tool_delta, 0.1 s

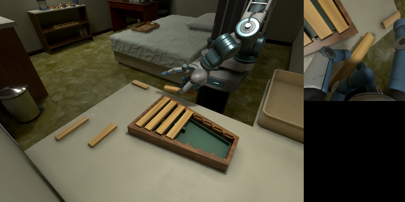R 134 430 625, -49 84 23, 38 -3 92, 23, tips 0 -22 159, 107 0 151, 0 20 159, 23 0 98. Base. Camera 507, -1 63 78, 100 1 0

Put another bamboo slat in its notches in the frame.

R500481483508501484485t500507497i499500500m500489495r500500500 B500500500
